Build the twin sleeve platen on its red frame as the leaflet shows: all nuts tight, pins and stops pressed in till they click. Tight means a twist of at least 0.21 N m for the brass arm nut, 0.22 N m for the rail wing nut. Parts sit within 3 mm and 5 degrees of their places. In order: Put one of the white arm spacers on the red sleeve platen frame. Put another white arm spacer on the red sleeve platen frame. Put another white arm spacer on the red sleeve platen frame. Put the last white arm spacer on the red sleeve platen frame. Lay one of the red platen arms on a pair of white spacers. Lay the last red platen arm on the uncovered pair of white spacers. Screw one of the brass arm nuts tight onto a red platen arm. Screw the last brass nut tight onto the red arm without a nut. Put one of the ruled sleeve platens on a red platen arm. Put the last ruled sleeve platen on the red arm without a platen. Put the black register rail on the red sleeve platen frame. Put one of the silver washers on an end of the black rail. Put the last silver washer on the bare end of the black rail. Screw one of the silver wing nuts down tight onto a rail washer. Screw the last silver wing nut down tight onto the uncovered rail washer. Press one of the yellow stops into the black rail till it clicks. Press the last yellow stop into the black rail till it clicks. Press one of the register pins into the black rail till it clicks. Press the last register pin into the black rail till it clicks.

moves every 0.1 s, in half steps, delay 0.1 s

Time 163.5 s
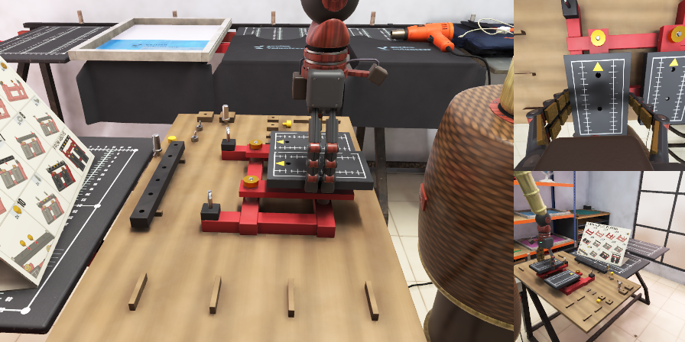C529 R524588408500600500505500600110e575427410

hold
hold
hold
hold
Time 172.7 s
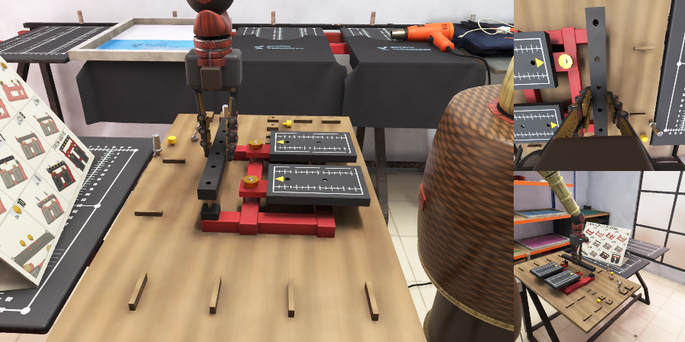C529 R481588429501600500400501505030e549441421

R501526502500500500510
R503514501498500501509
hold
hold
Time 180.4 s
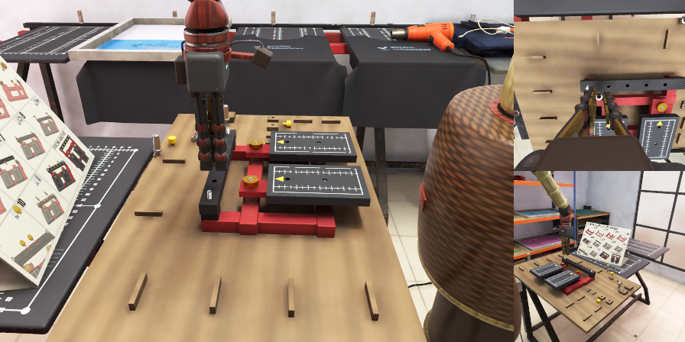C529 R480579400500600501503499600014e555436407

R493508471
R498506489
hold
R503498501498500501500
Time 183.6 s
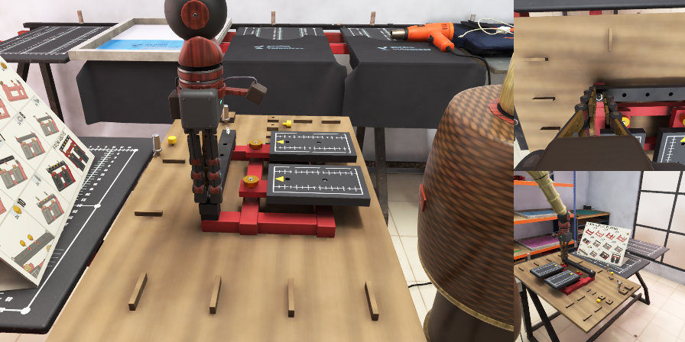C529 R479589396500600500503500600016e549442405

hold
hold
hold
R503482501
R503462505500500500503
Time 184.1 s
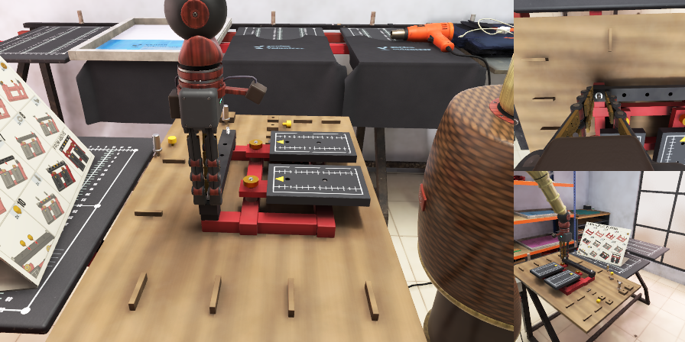C529 R479589396500600500503500600025e549441405

R511446524
R519444549
R529460579
R533478597
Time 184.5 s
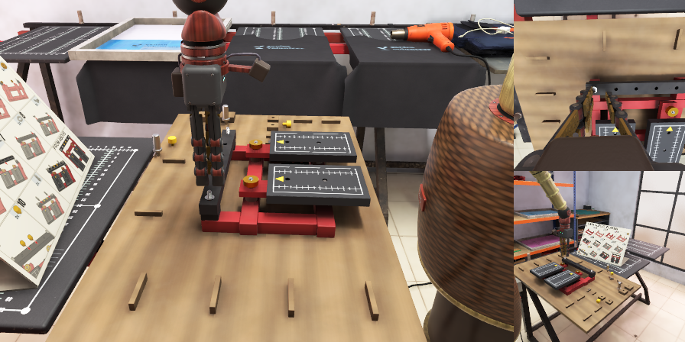C529 R481579403499600500503500600028e556434410

R539494606
R537496607
R539498606
R539498606
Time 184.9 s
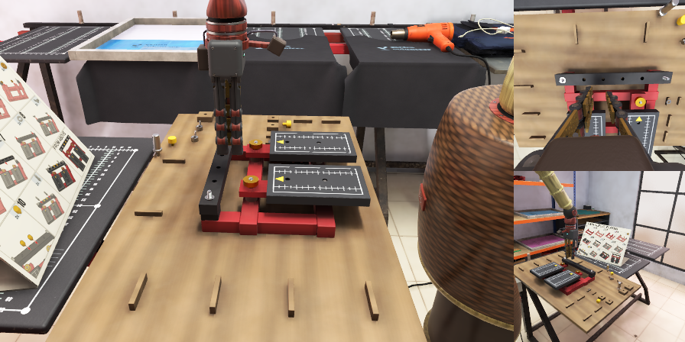C529 R489578425500600499503501600028e561432420

R540498607502502499500
R540498607
R538498609
R538498609
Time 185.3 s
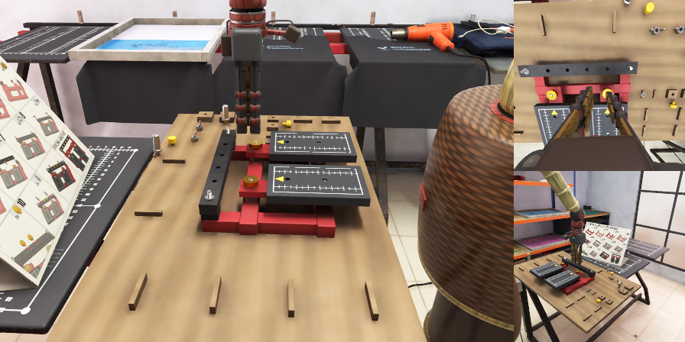C529 R496578447500600499504501600028e564431430

R540502607503502501500
R538510604
R533534593
R527556576
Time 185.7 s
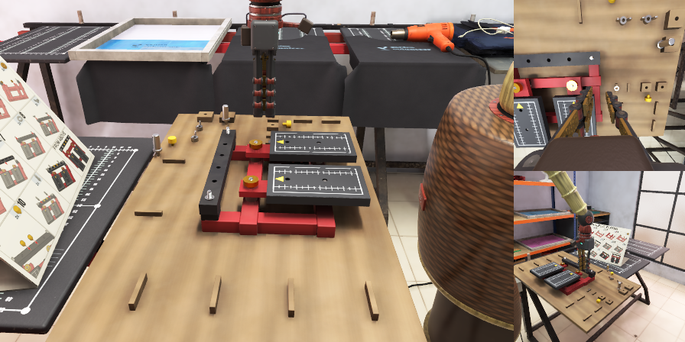C529 R504580469499600499505501600028e566433441

R517572546
R508570521
R504558502
R502538499
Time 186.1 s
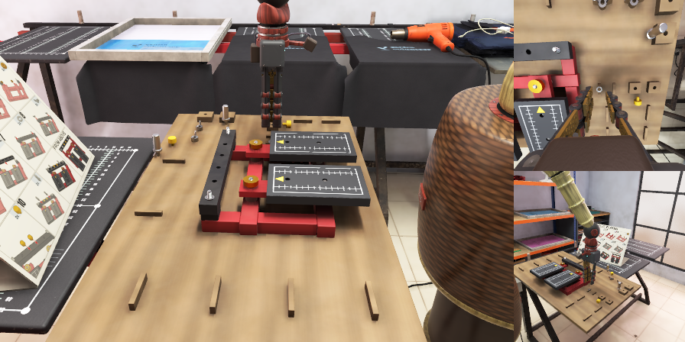C529 R507595478500600499505501600028e560442448

R501516497
hold
hold
hold
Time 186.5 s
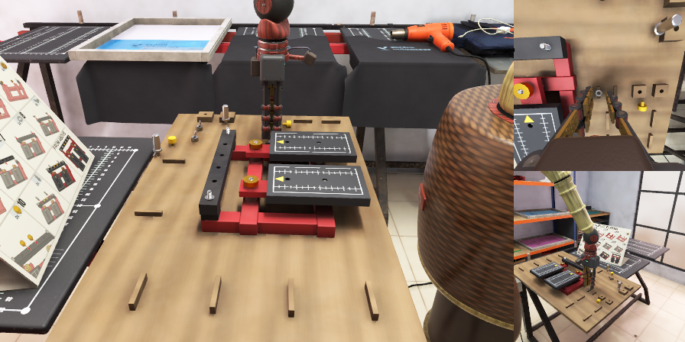C529 R507598478500600500505500600028e559443448

R502498499
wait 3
R502496496
hold
hold
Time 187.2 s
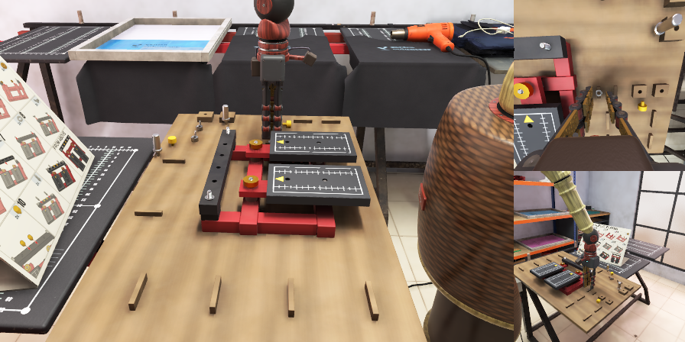C529 R507598478500600500505500600028e559443448

hold
R501508497
R501520497500500500483
R502526499
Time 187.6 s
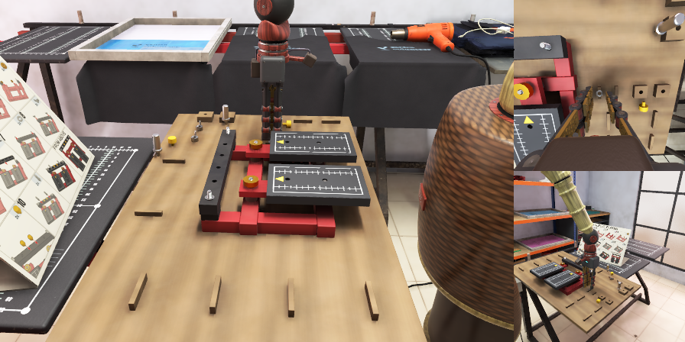C529 R507601477500600500505500600028e558445449

R500520500
R502510499
hold
hold
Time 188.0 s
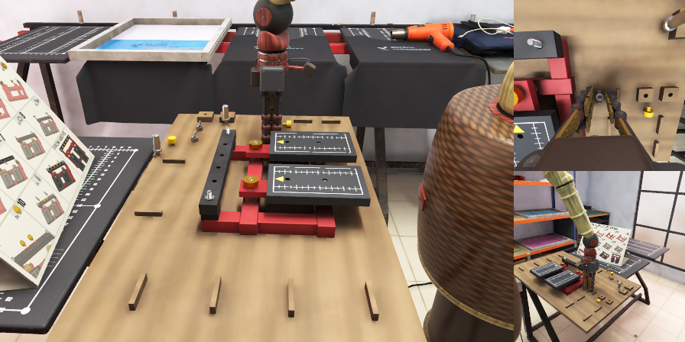C529 R507604477500600500505500600018e556447450

hold
hold
hold
R502496499500500500496
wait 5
R502480499
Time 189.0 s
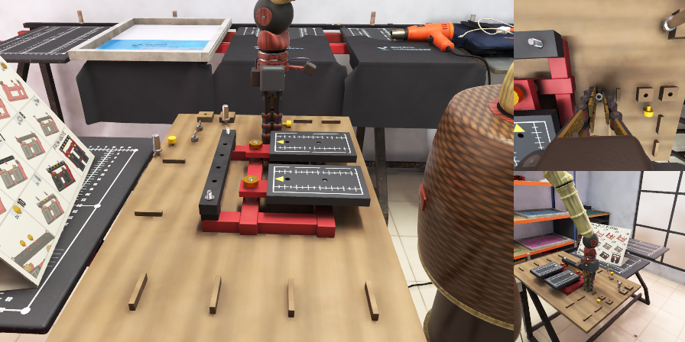C529 R507604477500600500505500600014e556447450

R500458500
R500428500
R498408497
R479404482
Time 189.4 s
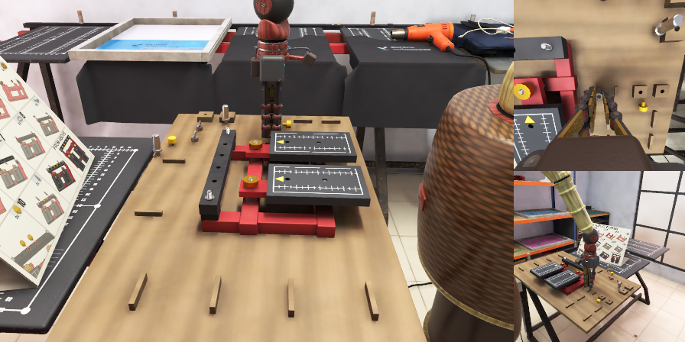C529 R507594477499600500505500600014e562439446

R456416468
R431446451499498498500
R415472445499496498500
R421492446
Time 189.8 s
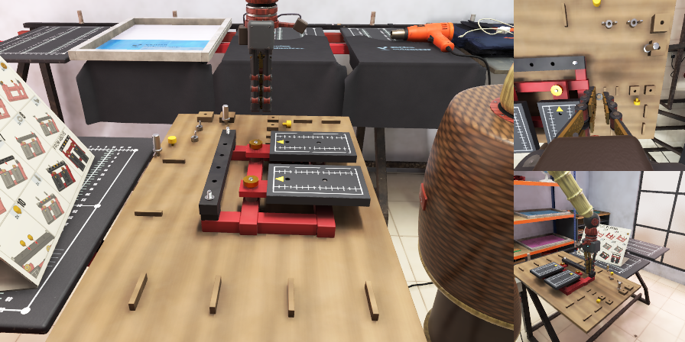C529 R496579470500600500504500600014e561435439

R433500455
R456504468
R477506482
R492506491499498503500
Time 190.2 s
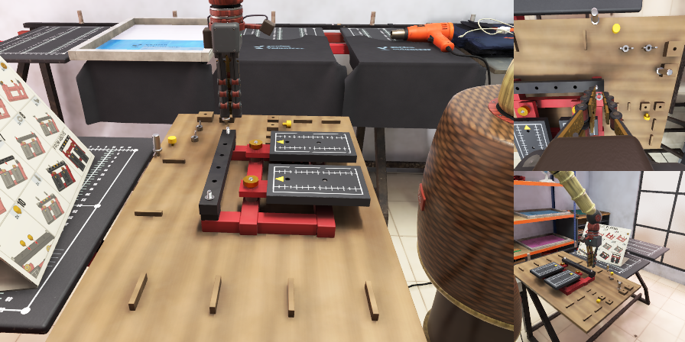C529 R483580462501600500503500600014e554439436

hold
hold
hold
hold
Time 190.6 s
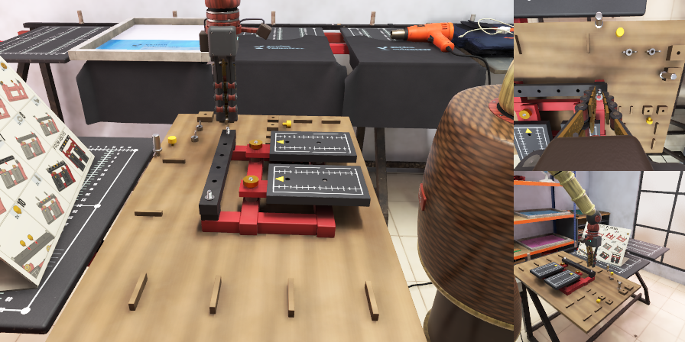C529 R482581461500600500502500600014e554439436

hold
R501496502
R502496503
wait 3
R502506499
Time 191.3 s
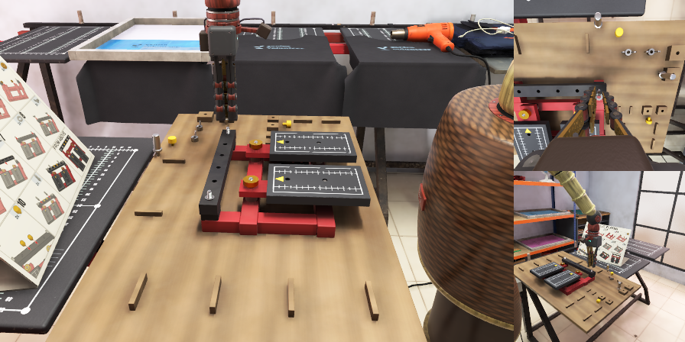C529 R482581461500600500502500600014e554439436

R502516499
R503524501
R503522501
R503516501
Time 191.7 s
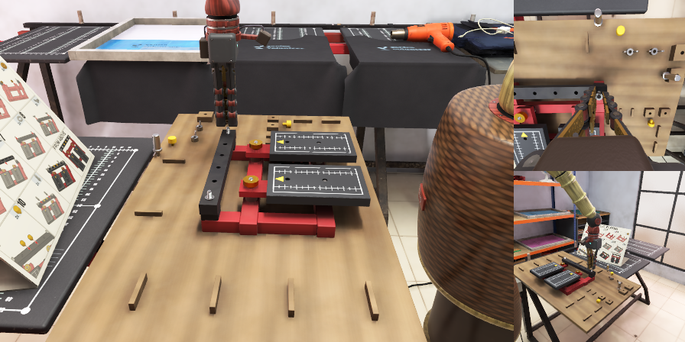C529 R482585461500600500502500600014e552442437

R502510499
R503508498
R504508500
hold
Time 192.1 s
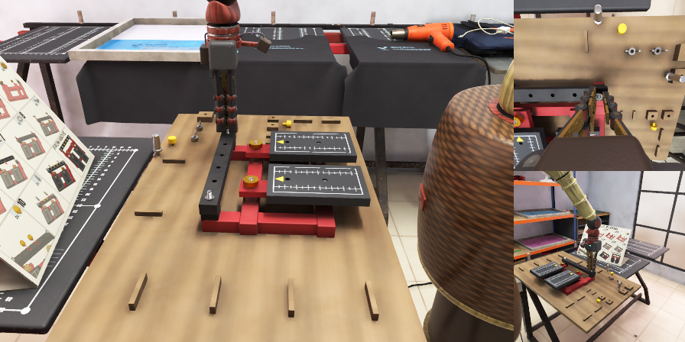C529 R482588461500600500502500600014e551443437

hold
hold
R502502499
R502506499500500500511
hold
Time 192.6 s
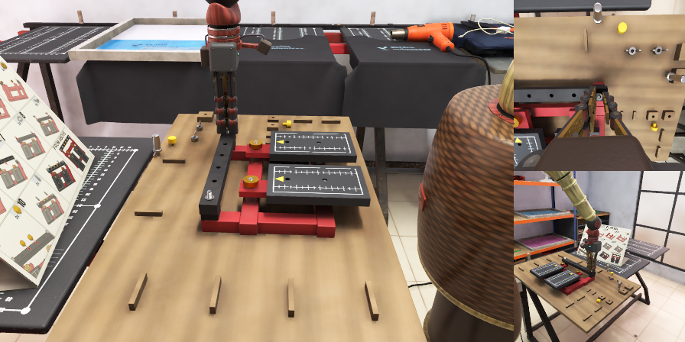C529 R482589461500600500502500600014e550444438

hold
hold
R503498501
hold
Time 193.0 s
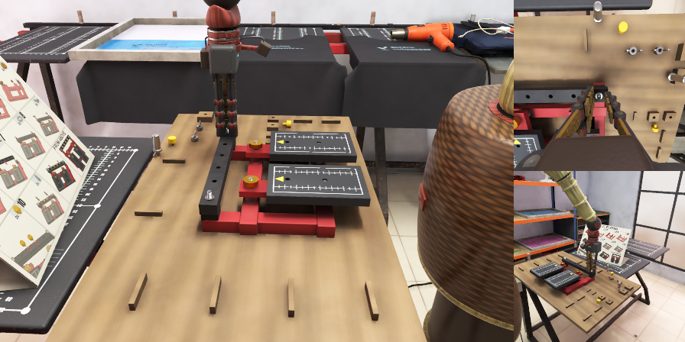C529 R482589461500600500502500600025e550444438

hold
hold
R503480501
R499464506500496500505
R483458532501476502500
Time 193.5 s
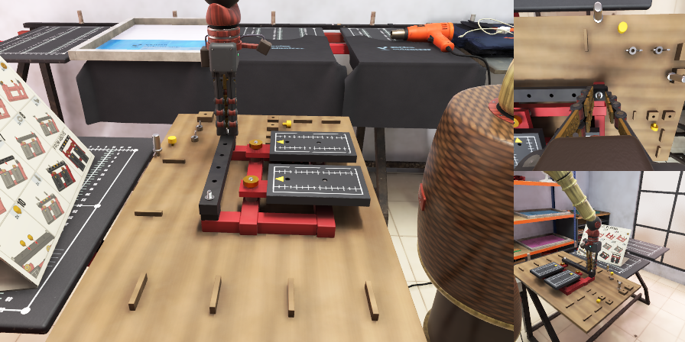C529 R482586462500600500501500600025e552442437

R469470560500452500500
R459482573500432500500
R461492572500422500500
R465496567500420500500
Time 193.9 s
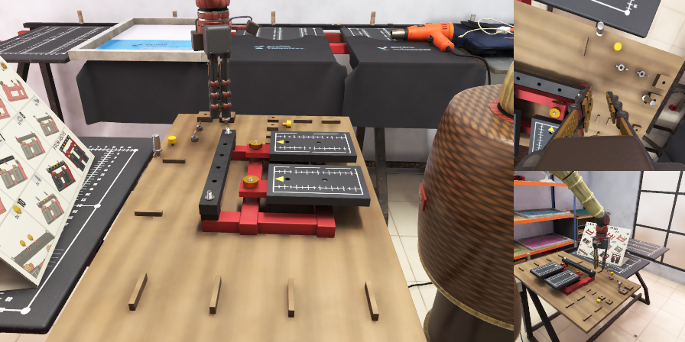C529 R474582475500600500458500591030e549446444

R469496563501418502500
R468496561501418502500
R468500561501418502500
R464508566501418502500
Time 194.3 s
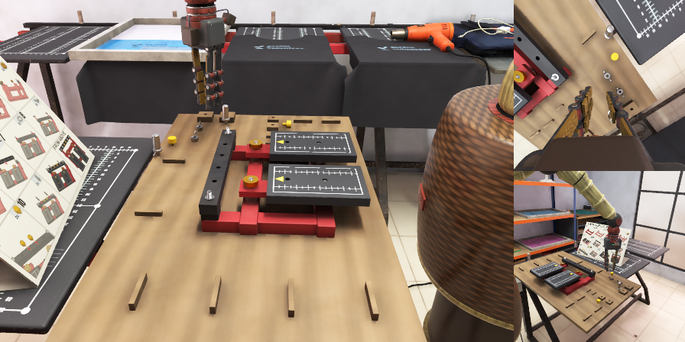C529 R467582489500600499414501552030e544453451

R465520565501422502500
R473538550503438501500
R483554530503458501500
R495550510501478502500
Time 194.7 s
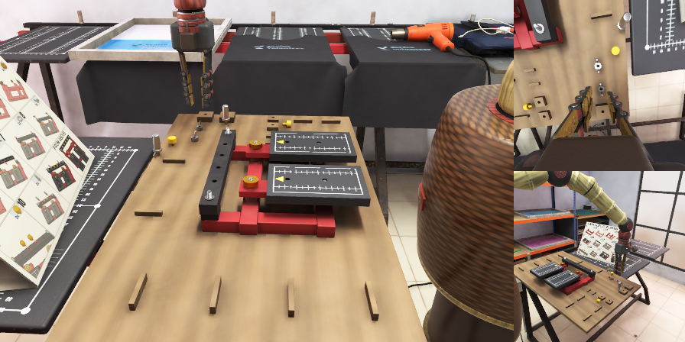C529 R460590500501600499400501508030e538464458

R500536500
R502516496
hold
R503496498
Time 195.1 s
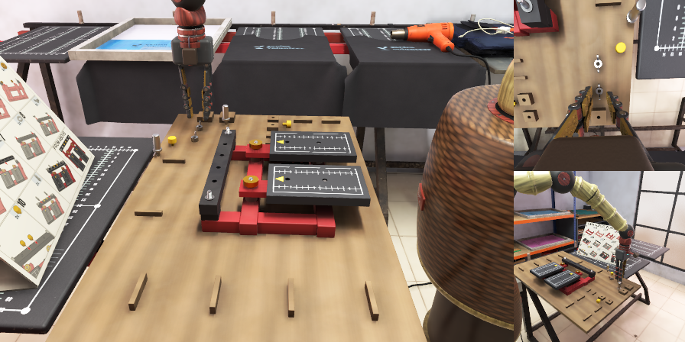C529 R460596500500600499400500505030e537467459

hold
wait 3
R501496497
R501494494
hold
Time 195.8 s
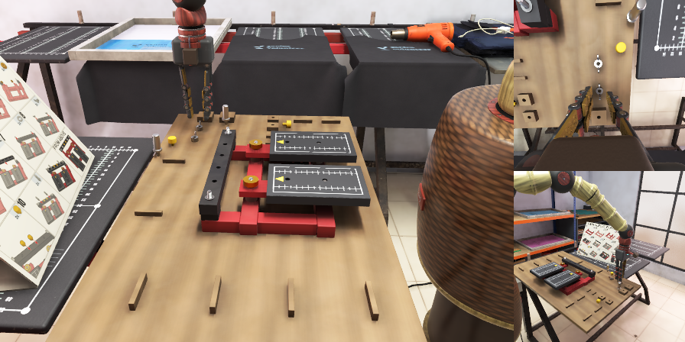C529 R460596500500600500400500505030e537467459

hold
hold
R501506497
R501518497
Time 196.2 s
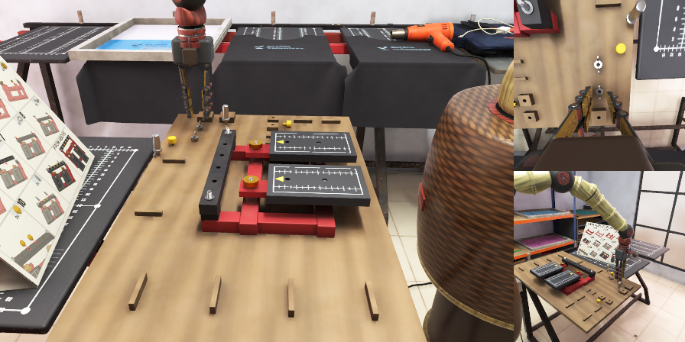C529 R460596500500600500400500505030e537467459

R502528496
R501532497501500502480
R502528496
R503518498
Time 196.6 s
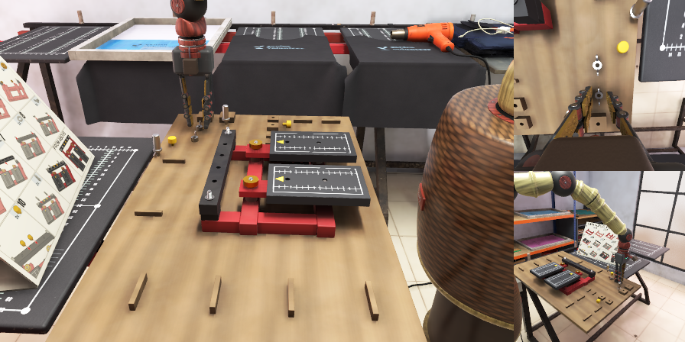C529 R460603499500600500400500505030e535471459

R503506498
hold
hold
hold
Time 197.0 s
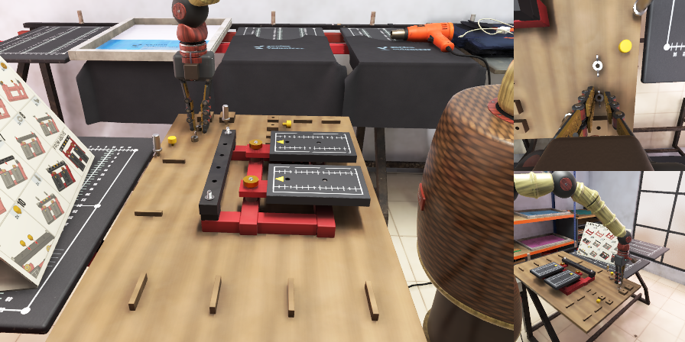C529 R460604499499600500400499505017e535472460

hold
hold
R502496499500500500493
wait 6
R501480497
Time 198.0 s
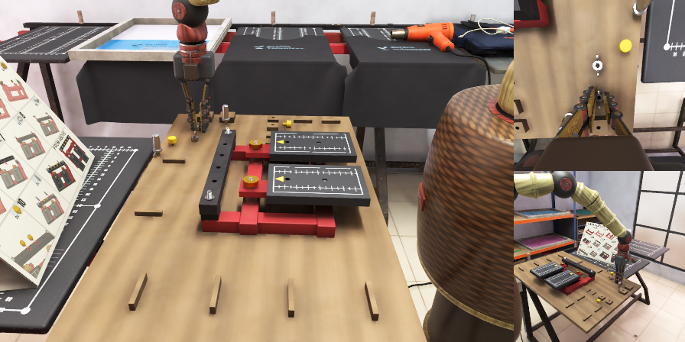C529 R460604500500600500400500505016e535472460

R501462497
R501432497
R504414495
R509400487499492498500
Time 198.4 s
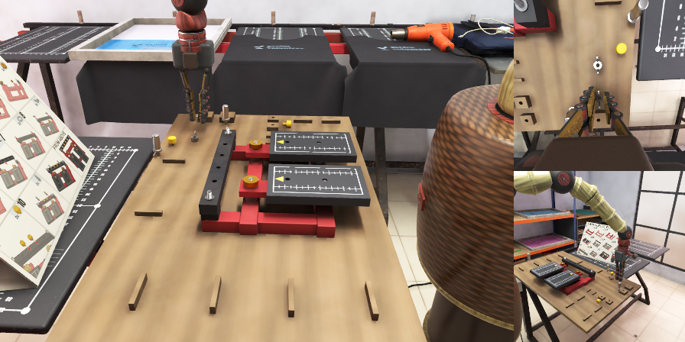C529 R460593499499600500400499505016e538464458

R517404470499478498500
R530426446502458499500
R543452423502440499500
R549476412499430498500
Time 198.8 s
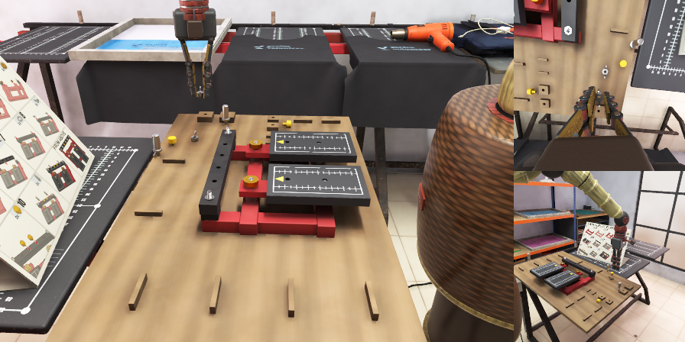C529 R466578489499600501403499478016e545450450

R550486414499426498500
R550496414499426498500
R548498415499430498500
R544498424499442498500
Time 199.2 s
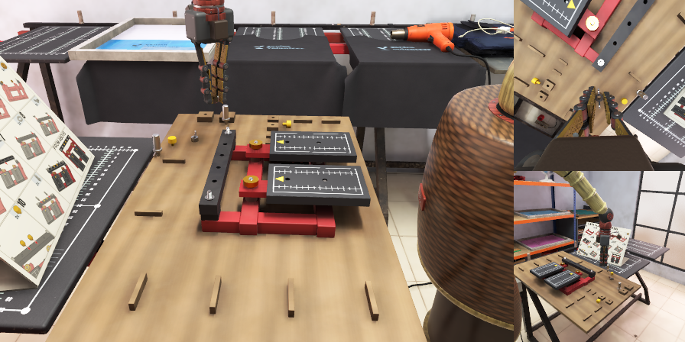C529 R476577471499600501427500431016e552441441

R538500436497458499500
R527504457497474499500
R517508475499486498500
R508506490
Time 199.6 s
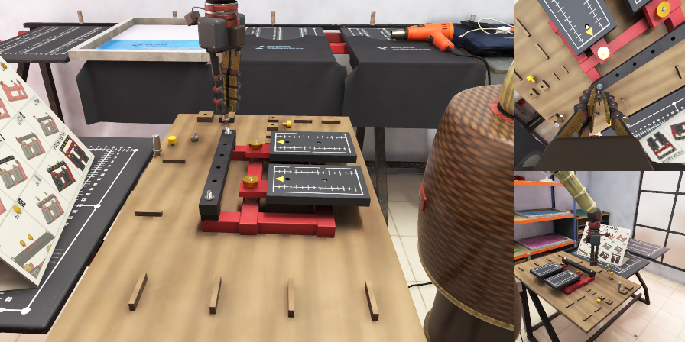C529 R482578461500600500445500417016e555438436

hold
R502496499498500501500
hold
hold
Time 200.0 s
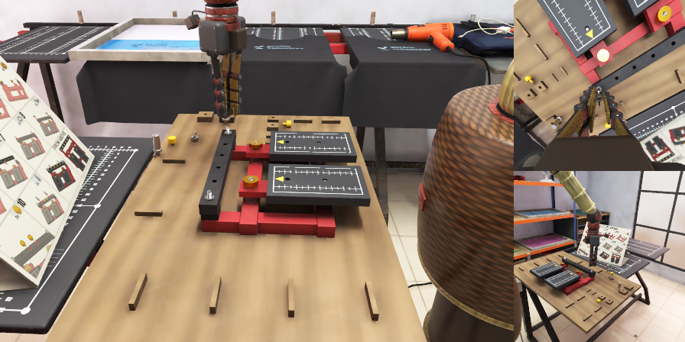C529 R482578461500600499445500416016e555438436

hold
hold
hold
R502498503
hold
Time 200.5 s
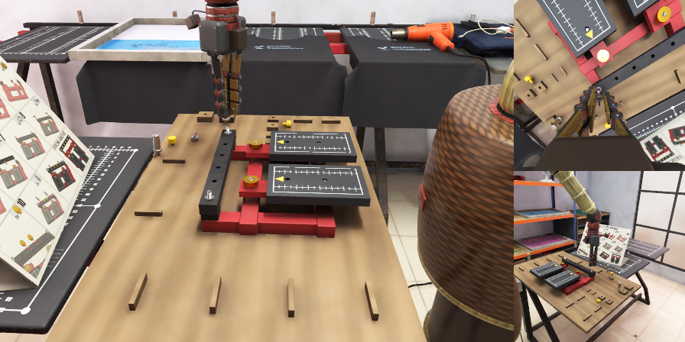C529 R482579461500600500445500416016e555438436

hold
hold
R503508498
R503518498
R503526498
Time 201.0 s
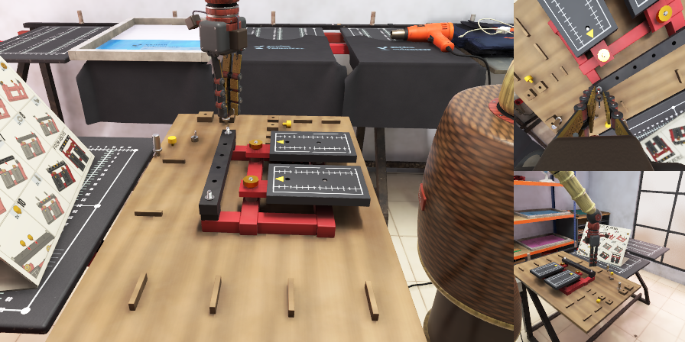C529 R482580461500600499445500417016e554439436

R502522499
R503518501
R503510501
R503508501
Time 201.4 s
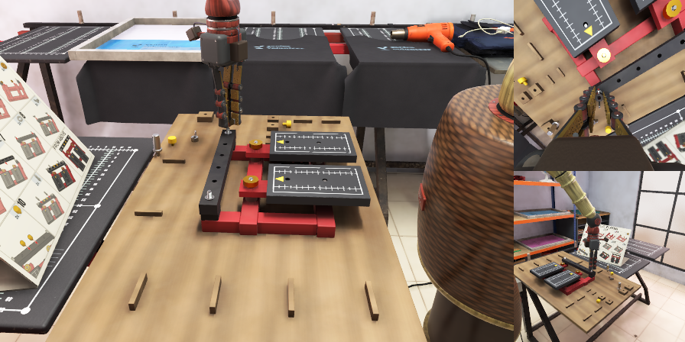C529 R482585461500600499445500416016e552442437

R503506501
R503504501
hold
hold
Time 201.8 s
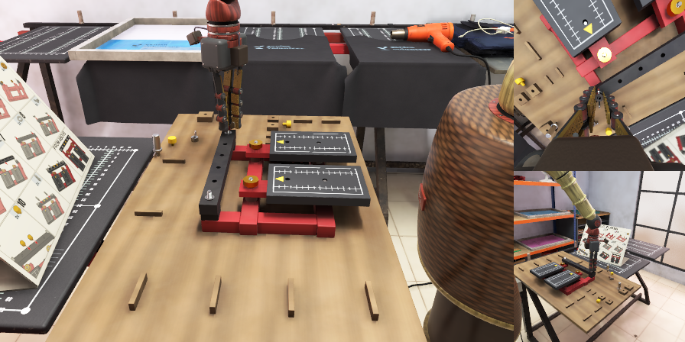C529 R482587461500600499445500417016e551442437

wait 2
R502500499
R502502499
hold
R502500499500508500500
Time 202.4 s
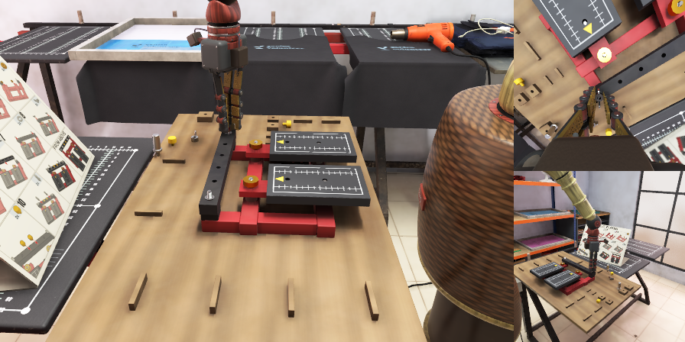C529 R482587461500600499445500417016e551443437

R502500499500546500500
R502500499500588500500
R504500500500610500500
R504500500500616500500
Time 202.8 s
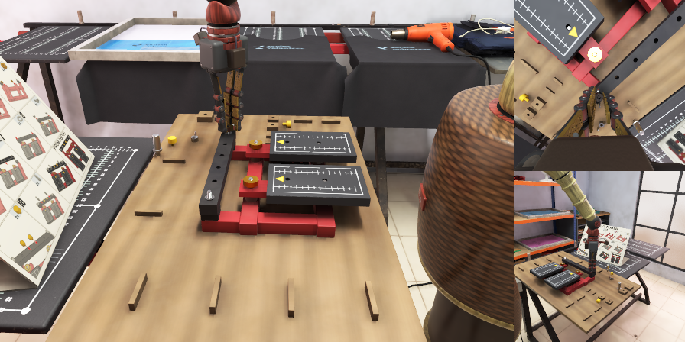C529 R482587461500600500416500446016e551443437

R504500500500616500500
R504500500500616500500
R503500498499616498500
R505500497497616499500
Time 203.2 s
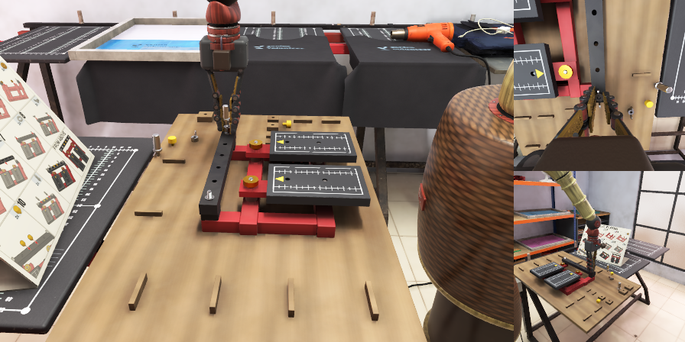C529 R482587461500600500404499527016e551443437

R505500497498614501500
R505500497500614500500
R505500497499616498500
R505500497499616498500
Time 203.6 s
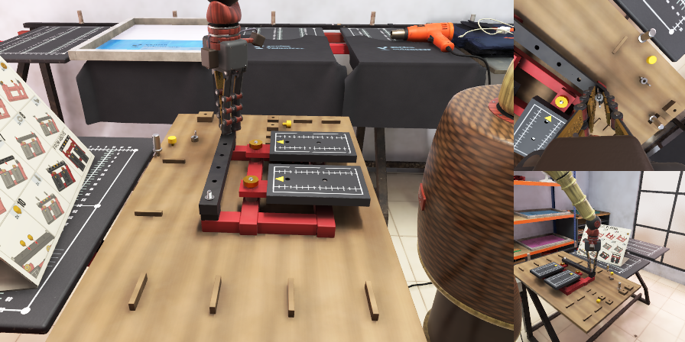C529 R482587461499600500455499589016e551443437

R505500497497616499500
R504500495497616499500
R504500495497616499500
R504500495499614498504
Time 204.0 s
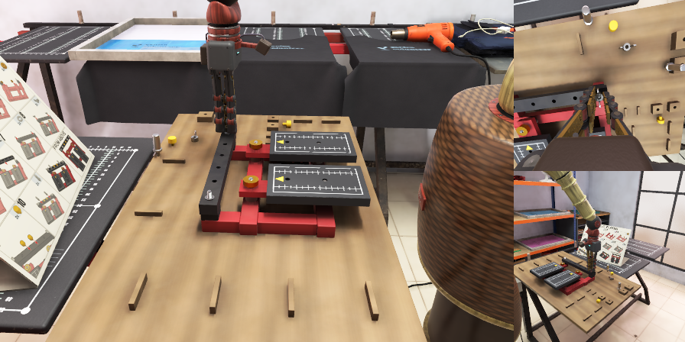C529 R482588461500600500536500593016e551443437

R502500496500614500500
R502500496500616500500
R502500496498616501500
R502500496498616501500
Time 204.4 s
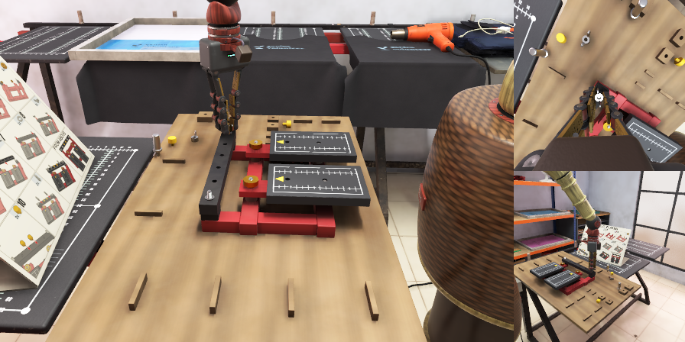C529 R482588461500600500593500536016e551443437

R502500496498616501500
R502500496500616500500
R501500497499616498500
R501500497497614499500
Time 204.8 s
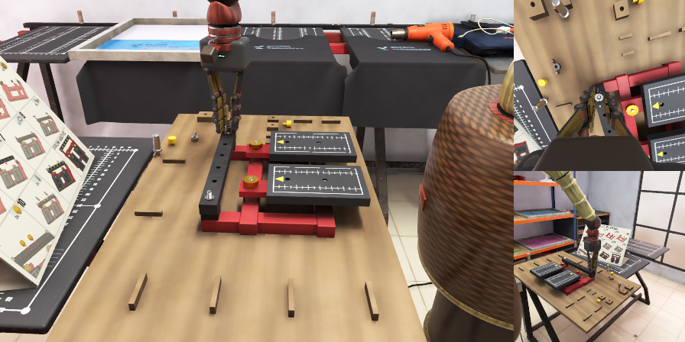C529 R482588461500600500589500454016e551443437

R502500499498614501500
R502500499500616500500
R502500499500616500500
R503500498500608500533
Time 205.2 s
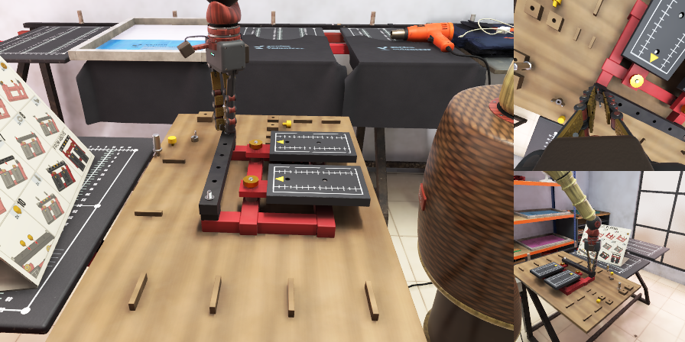C529 R482588461500600500526500403016e551443437

R503500498500568500500
R503500498500526500500
hold
hold
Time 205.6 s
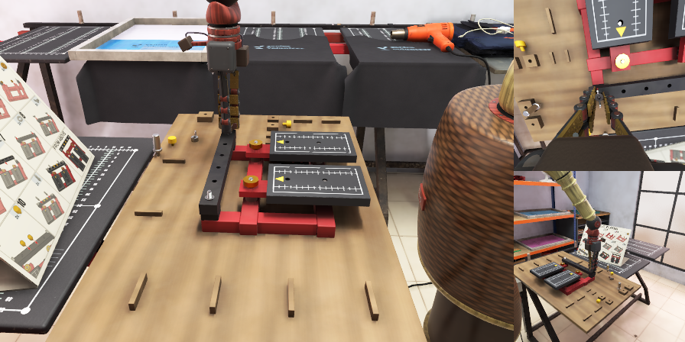C529 R482588461500600500485500401016e551443437

R502500499500500500500
hold
R503496501
hold
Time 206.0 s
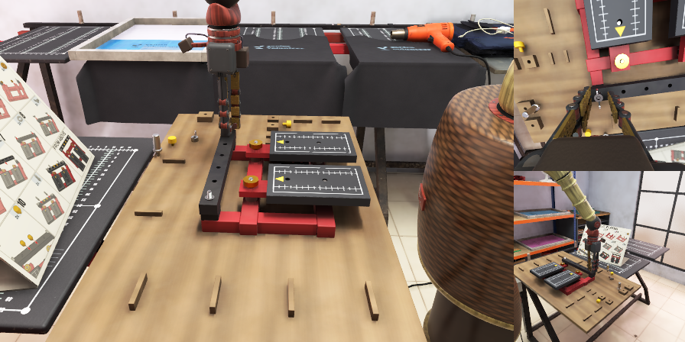C529 R482588461500600500485500401044e551443437

hold
R502496499500492500500
R500496500500454500500
R501496502500412500500
